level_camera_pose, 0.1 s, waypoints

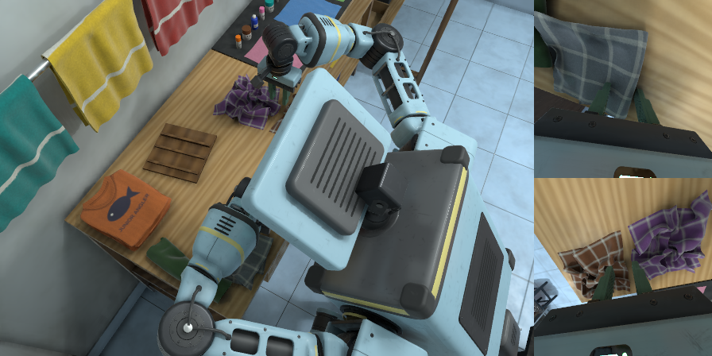R 20 902 756, 0 100 0, -86 0 51, 31. L -51 994 362, -4 99 -10, 34 11 94, 42. Base. Camera 1811, -1 88 48, 100 2 0
R505725439500600500414500551031 L487748341496599490534511594042 B500500500

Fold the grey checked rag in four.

R505725439499600501414499551031 L487748342496599490533511594035
